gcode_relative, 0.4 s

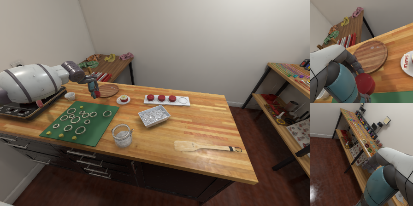R 422 -584 1307, 0 0 -100, 69 -72 0, 119, tips 21 -14 152, 30 130 154, 6 130 155. L 739 573 1016, -1 0 -100, -93 -38 1, 51, tips 21 -21 154, 30 -94 155, 6 -90 154. Base. Head 12 41. Camera 149 17 1525, 74 15 -66, 20 -98 0

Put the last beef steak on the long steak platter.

T2 G91 G1 X26.2 Y-90.9 Z9.1 A-0.1 B-0.3 C-4.4 S36.4
